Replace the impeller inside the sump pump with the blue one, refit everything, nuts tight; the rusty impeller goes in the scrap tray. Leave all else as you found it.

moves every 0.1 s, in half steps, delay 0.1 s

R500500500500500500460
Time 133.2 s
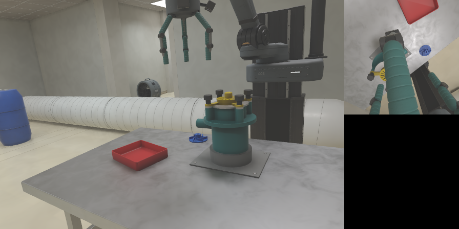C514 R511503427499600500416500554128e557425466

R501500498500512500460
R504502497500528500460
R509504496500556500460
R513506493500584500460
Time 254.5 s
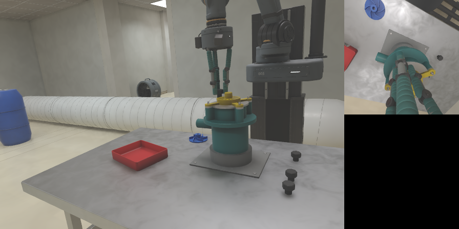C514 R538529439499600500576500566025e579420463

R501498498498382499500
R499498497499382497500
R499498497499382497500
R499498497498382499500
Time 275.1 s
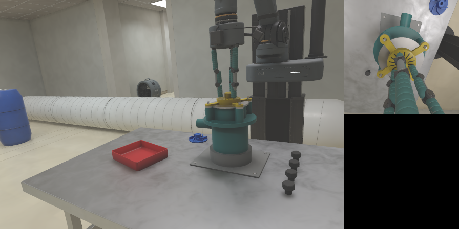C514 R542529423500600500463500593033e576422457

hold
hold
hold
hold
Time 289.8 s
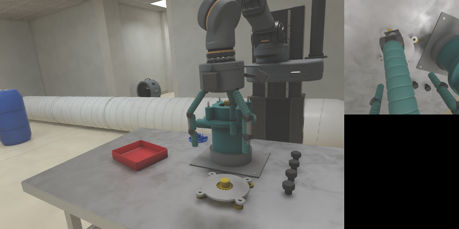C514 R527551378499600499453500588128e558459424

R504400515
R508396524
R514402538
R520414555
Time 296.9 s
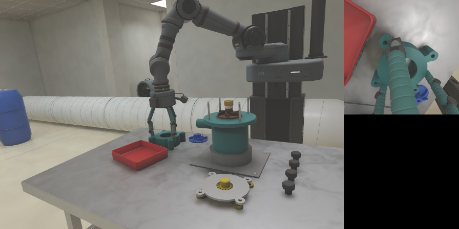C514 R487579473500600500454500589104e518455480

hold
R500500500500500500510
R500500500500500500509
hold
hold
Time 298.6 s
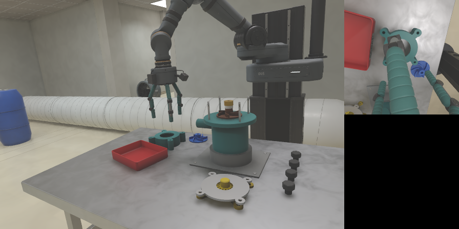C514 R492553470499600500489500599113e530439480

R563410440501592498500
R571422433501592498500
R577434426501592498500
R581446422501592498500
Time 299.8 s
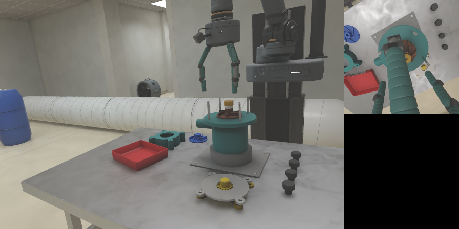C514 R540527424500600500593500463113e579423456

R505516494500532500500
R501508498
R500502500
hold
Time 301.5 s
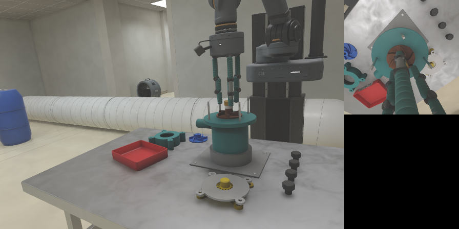C514 R541535423500600500584500445044e578426452

hold
R500500500500500500474
hold
hold
hold
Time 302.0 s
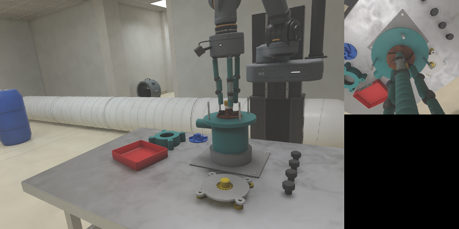C514 R541535423500600500584500445034e578426452

hold
hold
hold
hold
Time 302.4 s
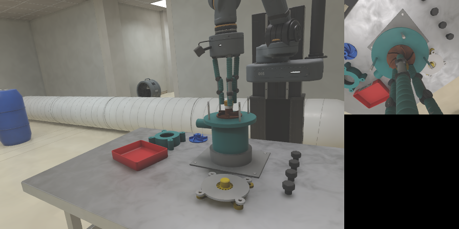C514 R541535423500600500583500445028e578426452

hold
hold
R500500500498472499500
R501500498498426499500
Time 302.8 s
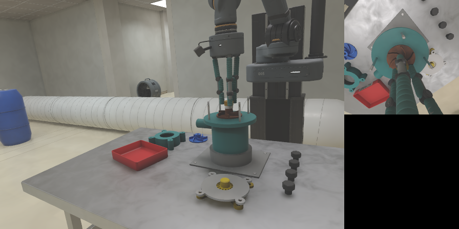C514 R541535423500600500585500447028e578426452

R501500498498392499500
R501500498498382499500
R500500500498382499500
R500500500498382499500
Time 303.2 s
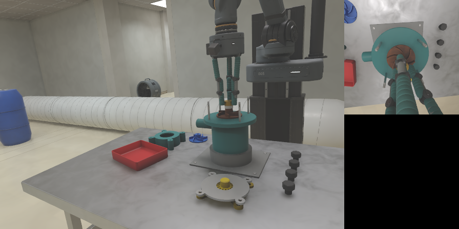C514 R541535423500600501597500523028e577425452

R501500498498380499500
R501500498499380497500
R501500498499382497500
R500500500499382497500
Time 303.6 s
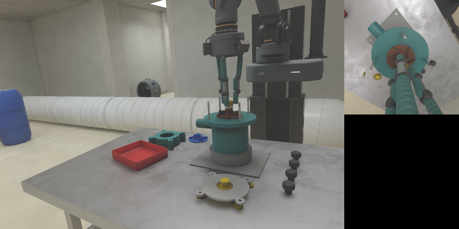C514 R541535423499600500542500591028e575424454

R500500500499382497500
R500500500499382497500
R501500498499382497500
R501500498501382498500
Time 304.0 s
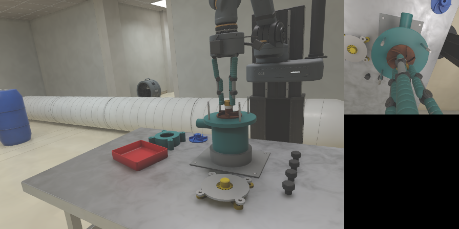C514 R541535423499600500455500589028e573423455

R500500500501382498500
R500500500501382498500
R500500500501382498500
R500500500501380498500
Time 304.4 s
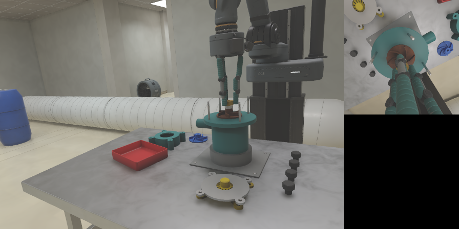C514 R541535423499600500402499522028e571423457

R500500500501380498500
R500500500501382498500
R500500500501382498500
R500500500501382498500
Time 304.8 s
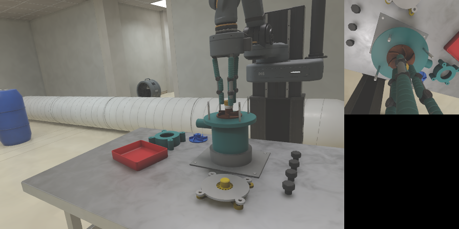C514 R541535423499600500423499437028e568423459

R500500500501386498500
R500500500501396498500
R498500499500426500500
R498502499500466500500
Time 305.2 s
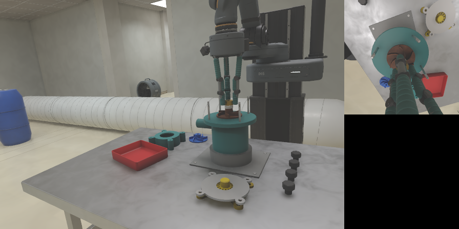C514 R542535423500600500492500400028e566423461

hold
hold
R500502500500508500510
R500502500500522500507
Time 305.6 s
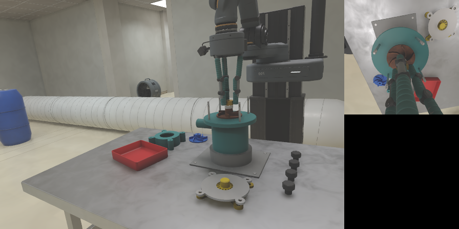C514 R542535423500600500500500400028e566423461

R500500500500560500500
R500500500500598500500
R500500500500614500500
R500500500500618500500
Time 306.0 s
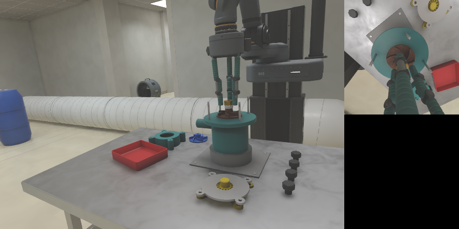C514 R541535423500600500449500414035e566423460

R500500500500618500500
R500500500502618501500
R500500500502618501500
R501500498500620500500
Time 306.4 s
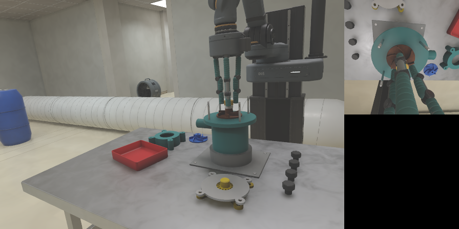C514 R541535423500600500401500486035e568423459

R502500501500618500500
R500500500502618501500
R500500500502618501500
R500500500502618501500
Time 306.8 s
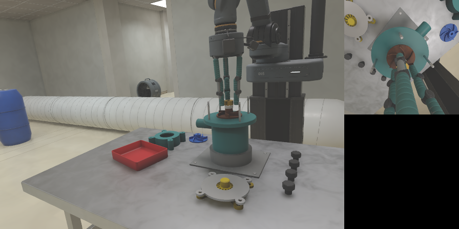C514 R541535423500600500428500569035e570423457

R500500500500618500500
R500500500499618502500
R500500500501618503500
R502500501502618501500
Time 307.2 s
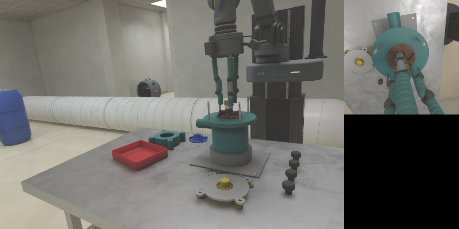C514 R541535423500600500509500600035e573423455

R501500498502618501500
R500500500502618501500
R500500500500618500500
R500500500500618500500
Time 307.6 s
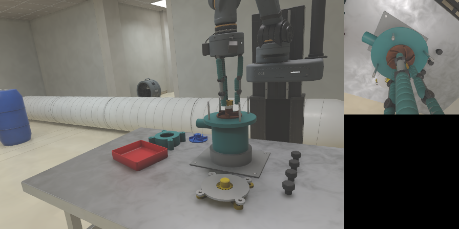C514 R541535423500600500583500555035e575424453

R500500500502618501500
R500500500502614501500
R500500500502596501500
R500500500502572501500
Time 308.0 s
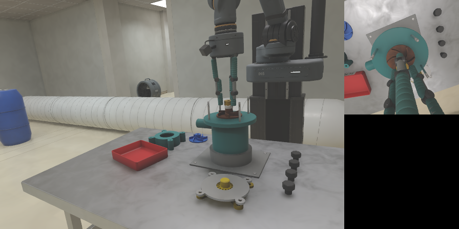C514 R541535423500600500596500473035e577425452

R500500500502540501500
R500500500500514500500
R500500500
hold
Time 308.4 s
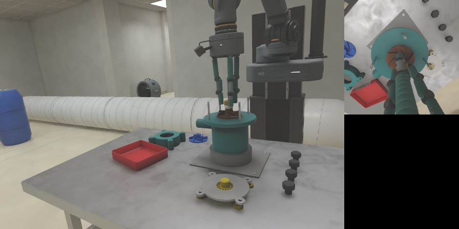C514 R541535423500600500586500449035e578426452

R500500500500498500483
R500500500500492500500
R500500500500480500500
R500500500500440500500
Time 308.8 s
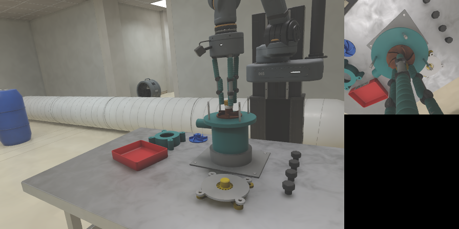C514 R541535423500600500588500452029e578426452

R501500498500402500500
R500500500500384500500
R500500500498380499500
R500500500498380499500
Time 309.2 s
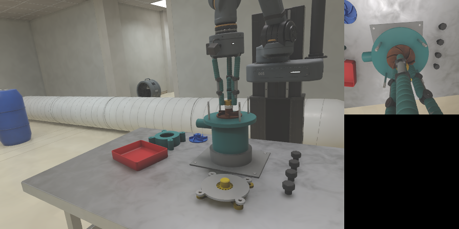C514 R541535423500600500597500523028e577425453

R500500500498382499500
R500500500498384499500
R500500500498384499500
R500500500499382497500
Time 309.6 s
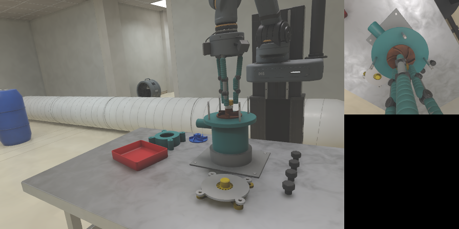C514 R541535423499600500543500590028e575424454

R500500500499382497500
R500500500499382497500
R500500500499382497500
R500500500499382497500
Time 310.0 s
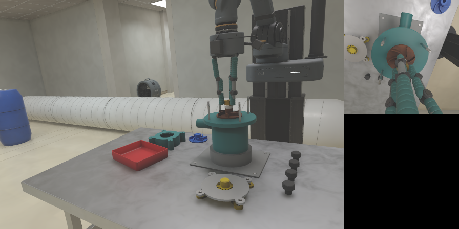C514 R541535423499600500456500590028e573423456

R500500500499382497500
R500500500499382497500
R500500500501382498500
R500500500501382498500
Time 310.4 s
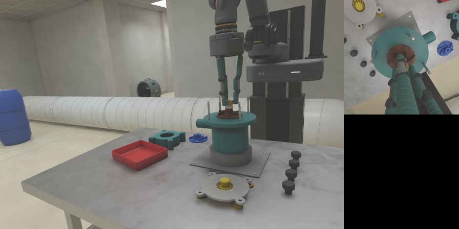C514 R541535423500600500402500522028e570423458

R500500500501382498500
R500500500501380498500
R500500500501382498500
R500500500501382498500
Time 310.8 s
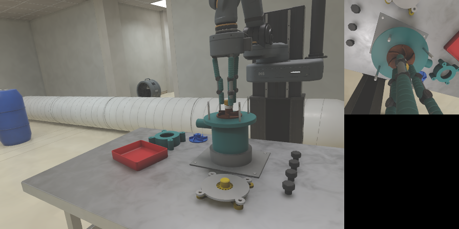C514 R542535423499600500422500437028e568423459

R500500500501384498500
R500500500501398498500
R500500500501418498500
R500500500500454500500
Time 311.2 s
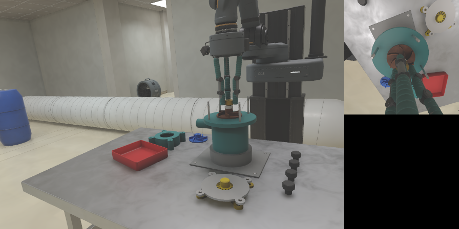C514 R542535423500600500492500400028e566423461

R500500500500484500500
hold
hold
R500500500500508500510
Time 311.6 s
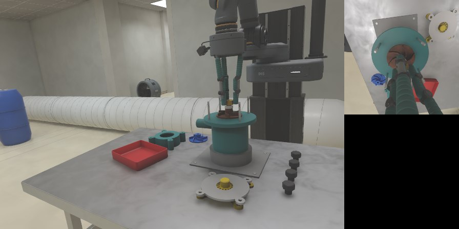C514 R542535423499600500505500400028e565423461

R500500500500520500507
R500500500500558500500
R500500500500598500500
R500500500500616500500
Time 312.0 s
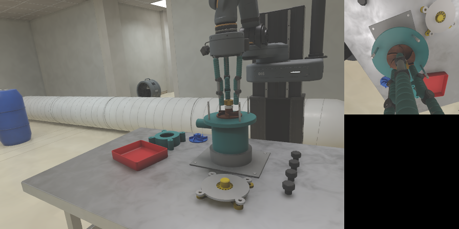C514 R541535423500600500474500403035e566423461

R500500500500620500500
R500500500500620500500
R500500500502618501500
R500500500502618501500
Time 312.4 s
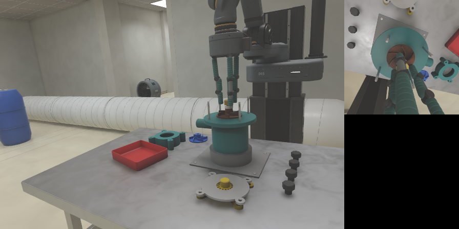C514 R541535423500600500408500460035e567423460

R501500498500618500500
R500500500500618500500
R500500500502618501500
R500500500502618501500
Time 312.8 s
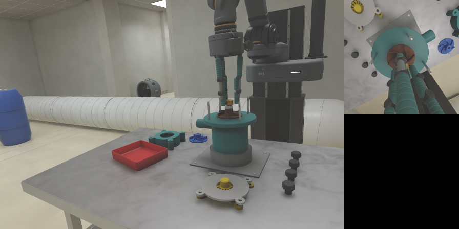C514 R541535423500600500412500547035e569423458

R503500499502618501500
R502500501501618503500
R500500500501618503500
R500500500500618500500
